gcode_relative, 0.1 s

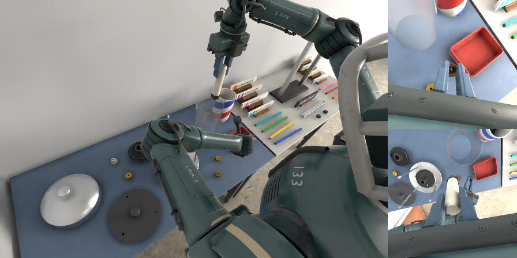R 486 -85 420, 0 0 -100, -1 -100 0, 25. L 392 -157 110, 49 -42 -77, -66 -75 -1, 14. Base. Camera 122 315 766, 47 -43 -77, -56 -82 11

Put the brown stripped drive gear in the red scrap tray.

T1 G91 G1 X0.0 Y0.0 Z0.0 A0.0 B0.0 C0.0 S14.8
T2 G91 G1 X3.3 Y-21.1 Z-3.9 A-0.2 B-0.3 C-4.2 S3.9
